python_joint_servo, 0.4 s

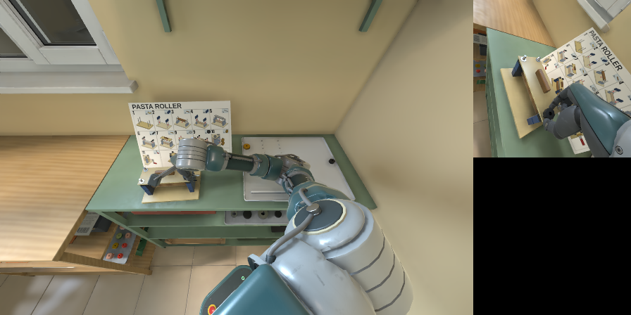R joints 35 40 -42 127 28 -95 49, 483 -108 126, -1 -3 -100, 100 6 -1, 11, tips 16 29 124, 16 67 126, 7 44 63, -9 41 56, -22 41 51. Torso joints 723. Base. Head -39 50. Camera 113 -51 620, 50 -40 -77, -63 -78 0
arm.servo_j([0.612, 0.698, -0.731, 2.217, 0.487, -1.661, 0.862])
arm.gripper.move(0.011)
arm.move_thumb(0.016, 0.029, 0.124)
arm.move_index(0.016, 0.067, 0.126)
arm.move_middle(0.007, 0.044, 0.063)
arm.move_ring(-0.009, 0.041, 0.056)
arm.move_little(-0.022, 0.041, 0.051)
torso.move(0.723)
base.move(0.000, 0.000, 0.000)
head.move(-0.680, 0.874)

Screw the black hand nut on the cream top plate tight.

arm.servo_j([0.661, 0.853, -0.704, 2.074, 1.052, -1.285, 0.082])
arm.gripper.move(0.017)
arm.move_thumb(0.015, 0.025, 0.124)
arm.move_index(0.015, 0.071, 0.126)
arm.move_middle(0.007, 0.043, 0.064)
arm.move_ring(-0.009, 0.040, 0.056)
arm.move_little(-0.022, 0.040, 0.051)
base.move(0.000, 0.000, -0.001)
